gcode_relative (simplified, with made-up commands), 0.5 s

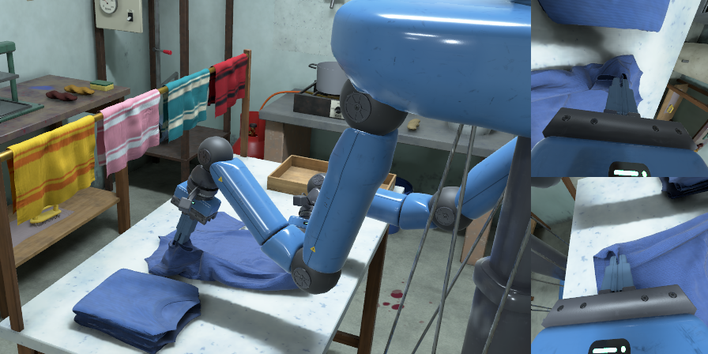R 319 256 40, -67 45 -59, 57 82 -1, 3. L 398 504 101, 15 31 -94, 61 72 33, 3. Base. Camera -790 598 759, 90 -21 -39, -21 -98 5

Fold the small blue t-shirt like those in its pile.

T1 G91 G1 X0.3 Y-0.8 Z-4.9 A0.2 B-0.5 C-0.3 S0.3
T2 G91 G1 X28.5 Y-18.8 Z-19.6 A1.7 B11.4 C-8.2 S0.3
